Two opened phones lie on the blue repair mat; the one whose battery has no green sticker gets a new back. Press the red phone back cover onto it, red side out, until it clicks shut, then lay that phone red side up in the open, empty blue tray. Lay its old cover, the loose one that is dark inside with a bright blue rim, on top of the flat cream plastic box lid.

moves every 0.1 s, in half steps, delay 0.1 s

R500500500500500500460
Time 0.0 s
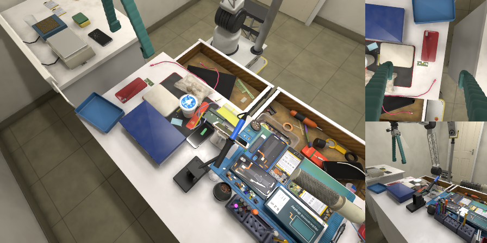C564 R443624393500600500429500570190e532513486

R497510497500500500460
R494528495501500499460
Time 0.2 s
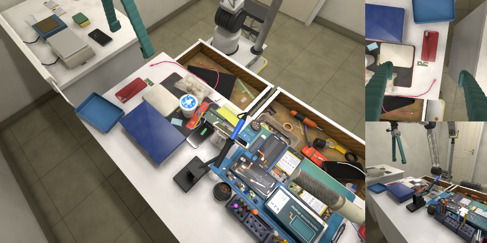C564 R443624393500600500429500570190e532513486

R488544492503500497500
R487550491504500496500
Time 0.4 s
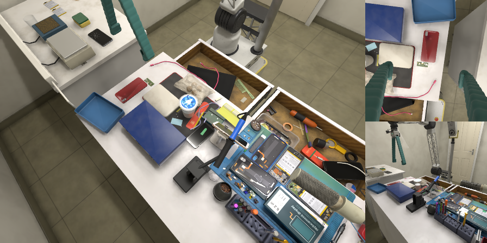C564 R442628393501600501429500570189e531513485

R487552491504500496460
R487552491503500497460
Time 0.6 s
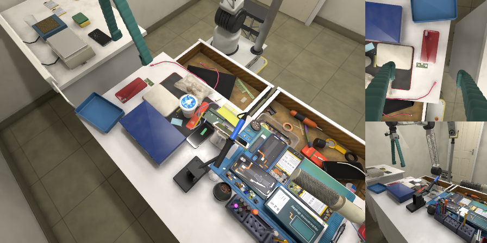C564 R441632392502600502429500570178e528514482

R487552491503500497460
R487552491503500497460
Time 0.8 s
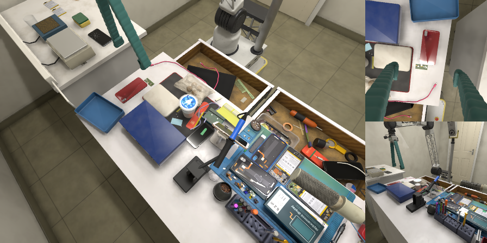C564 R439639391504600504429500570156e525516479

R487552491503500497460
R487552491504500498460
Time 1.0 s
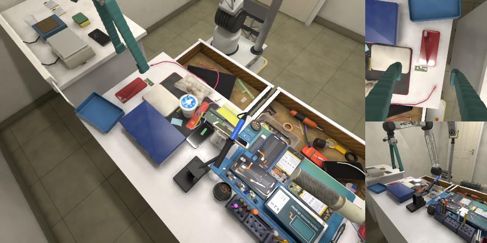C564 R437645390505600505429500570138e522517476

R488550489504500498460
R488552489503500497460
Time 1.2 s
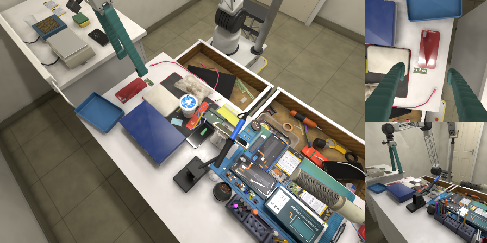C564 R436650389506600507429500570120e518519472

R487550491501500499460
R485550489501500499460
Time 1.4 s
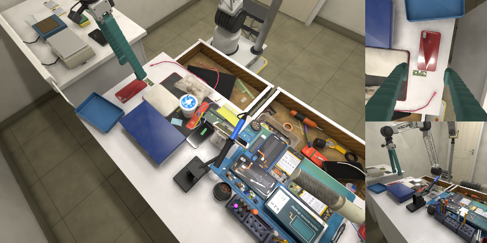C564 R435656388508599508429500570102e515521469

R488546492503500497467
R490538493
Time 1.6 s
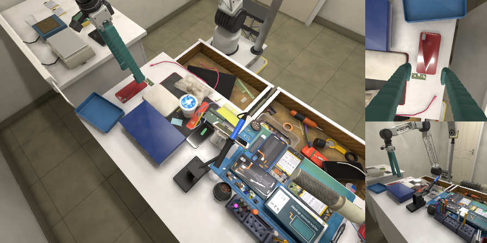C564 R433661386509599509429500570084e512522466

R494522495
R499508499
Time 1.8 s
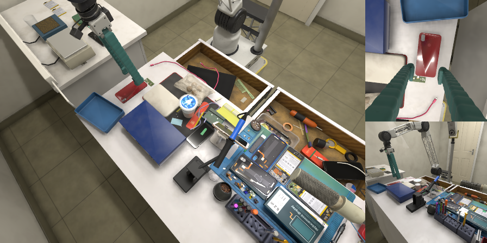C564 R432664386510599510429500570071e510524464

R500502500500500500500
hold
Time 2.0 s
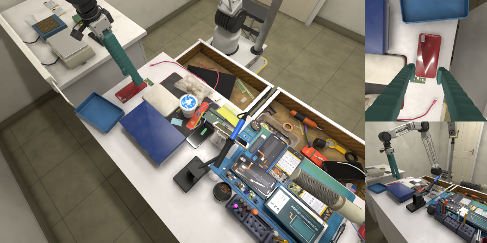C564 R432666386509599509429500570065e509524463

hold
R500510500
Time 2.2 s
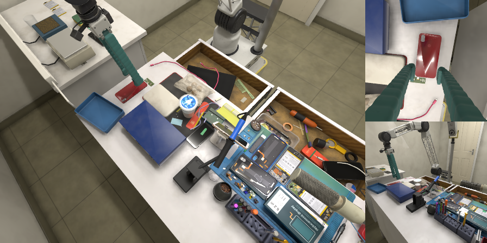C564 R432666386510599510429500570065e509525463

R500528500
R501546501
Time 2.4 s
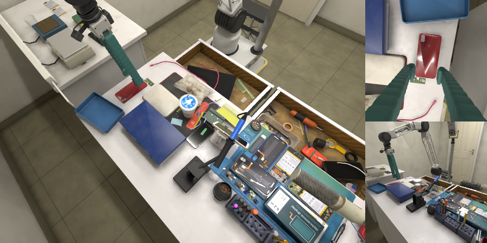C564 R432667386509599509429500570065e509525463

R501554501
R500548500
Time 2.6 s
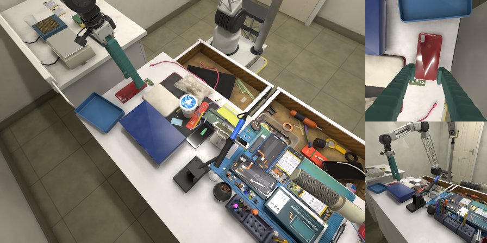C564 R432672386510599510429500570065e508525462

R499534501
R499522501
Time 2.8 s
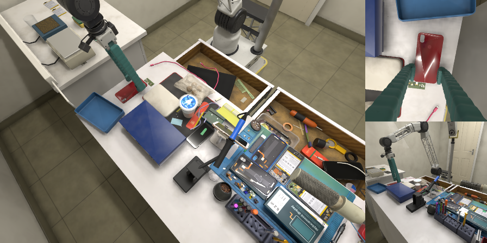C564 R432677386510599510429500570065e507526461

R500516500
R501510499
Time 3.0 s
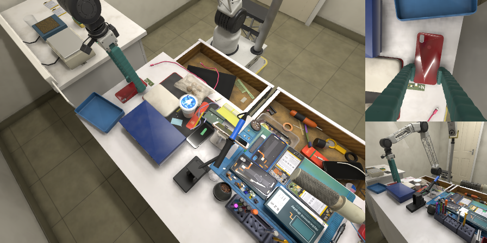C564 R432680386510599510429500570065e506527460

R501504501
hold
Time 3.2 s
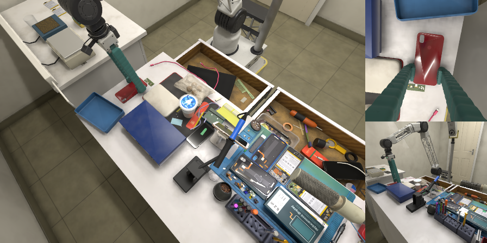C564 R432680386509599510429500570065e506527460

hold
R500504500500500500460
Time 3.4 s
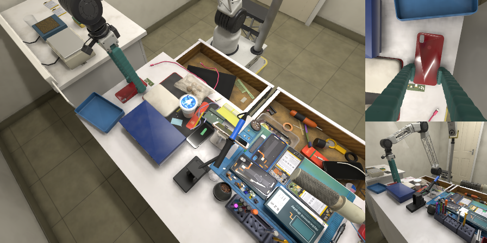C564 R432680386509599509429500570065e506526460

R500504500500500500490
R500506500500500500490
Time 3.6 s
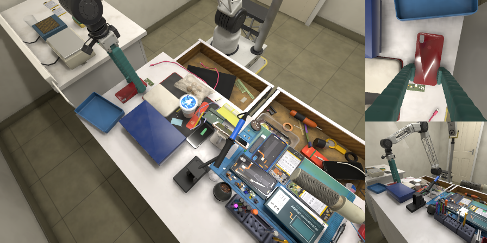C564 R432680386509599509429500570065e506526461

R500506500501500499490
hold
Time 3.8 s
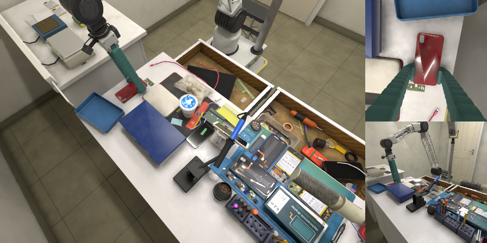C564 R432680386509599509429500570065e507526461

hold
hold
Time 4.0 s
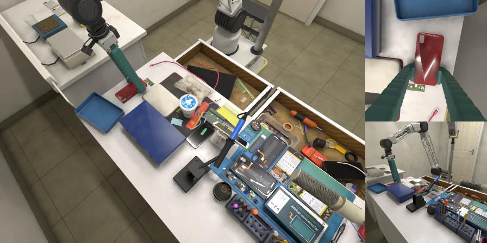C564 R432680386509599510429500570064e506527460

hold
R503484500
R508458497500500500500
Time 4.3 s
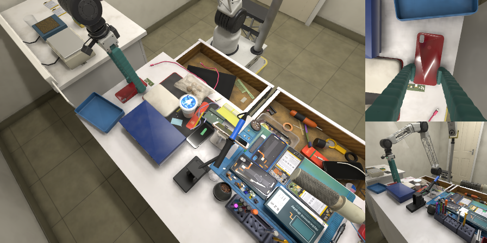C564 R432680386510599510429500570063e506527460

R518428492
R529414486
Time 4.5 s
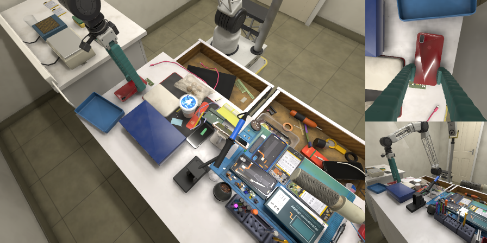C564 R433674385509599509429500570063e507526461

R549416477
R568428468
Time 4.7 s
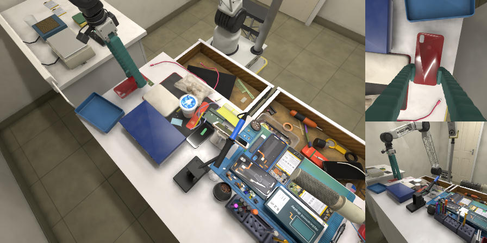C564 R437665384509599509429500570063e511524463

R585442459
R591454456
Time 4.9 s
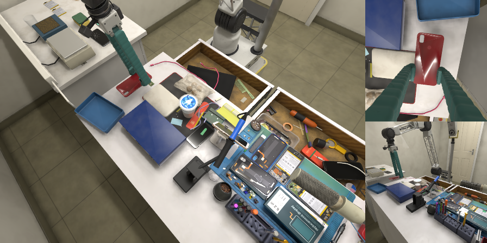C564 R445658380508599510429499570063e516522464

R592460455
R593462456498502496500
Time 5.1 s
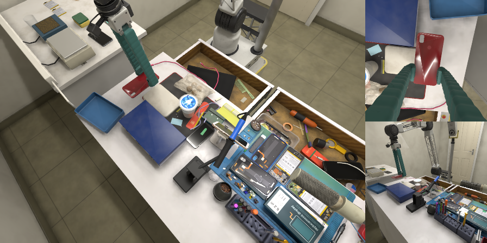C564 R455653375508599510428498570063e521521464

R595460454
R593458453
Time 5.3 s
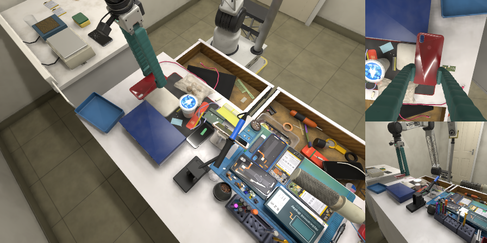C564 R465649370508599510429498570063e526520464

R592460455
R592460455
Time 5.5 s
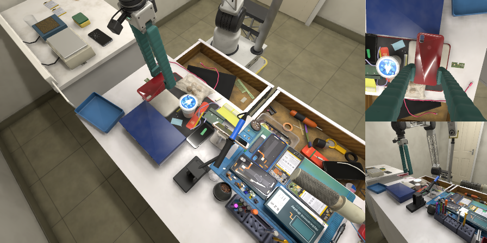C564 R475645365508599510429498570063e530519464

R593460456
R593460456
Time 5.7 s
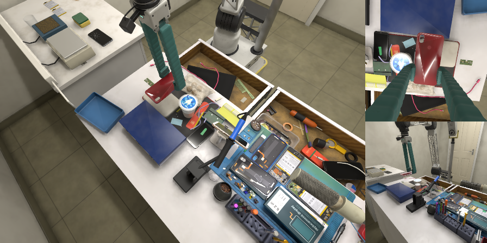C564 R485640360508599510429499570063e534518463

R593460456498502496500
R593460453
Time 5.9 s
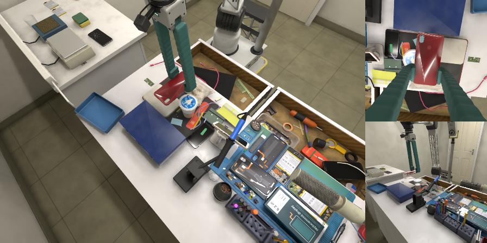C564 R495636355508599510429498570063e537518462

R595464454
R595468454
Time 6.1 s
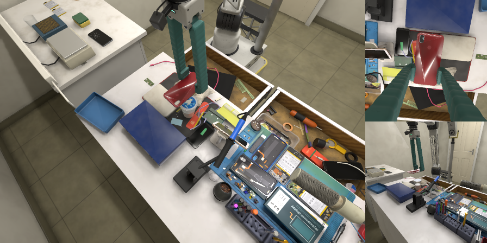C564 R504632350508599510429499571063e541518460

R595472454
R596476453
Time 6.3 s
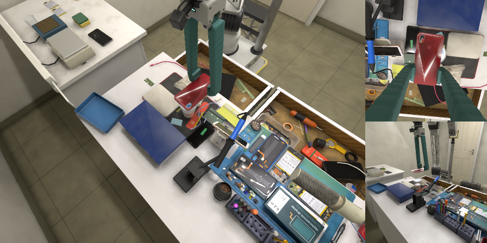C564 R512629346508599510429499571063e544518458

R599480453
R599484453
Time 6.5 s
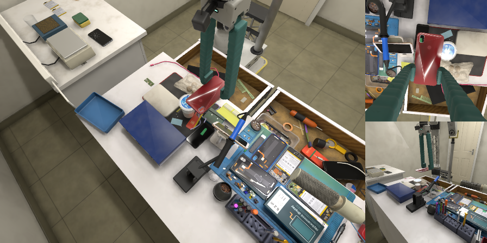C564 R525626340508599510429499571063e547519455

R599488453
R600492454
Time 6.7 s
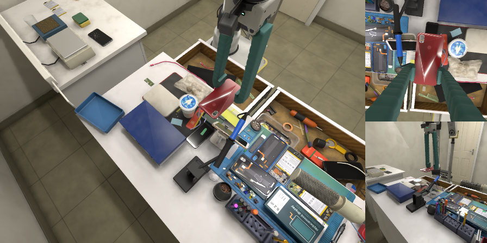C564 R536624335508599510429499571063e550520452

R600496454
R602496453
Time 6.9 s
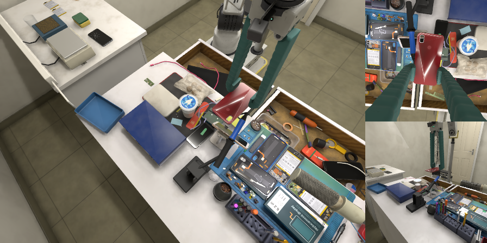C564 R546624330508599510429499571063e553522448

R602498453
R600502454
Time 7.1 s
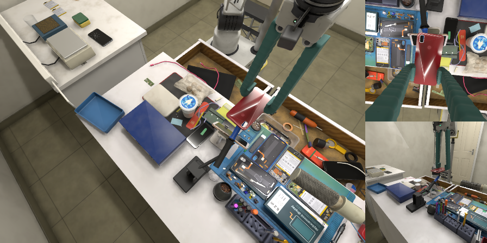C564 R557623324508599510429499571063e557523444

R598508454
R593522456
